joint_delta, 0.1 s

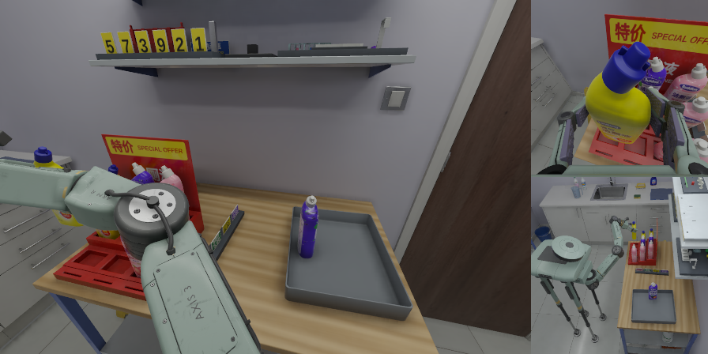R joints -52 112 -84 63 -131 101 80, 461 688 317, 76 34 -55, 41 -91 0, 81. Torso joints 618. Base. Camera 241 35 557, 83 33 -46, 37 -93 0

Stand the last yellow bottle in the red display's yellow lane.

R476458470486477472530485
